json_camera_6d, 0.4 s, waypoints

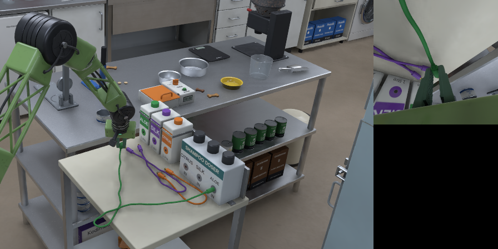R -258 87 1861, -9 62 78, -100 -7 -6, 14. Base. Camera 1053, 9 -87 -49
{"arm": {"position": [-0.258, 0.087, 1.861], "rotation": [-0.018, 0.781, -0.624, -0.996, -0.068, -0.055], "gripper": 0.014}, "base": [0.000, 0.000, 0.000]}

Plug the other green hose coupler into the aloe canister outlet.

{"arm": {"position": [-0.245, 0.065, 1.885], "rotation": [-0.421, 0.697, -0.580, -0.904, -0.271, 0.331], "gripper": 0.000}, "base": [0.000, 0.000, 0.000]}
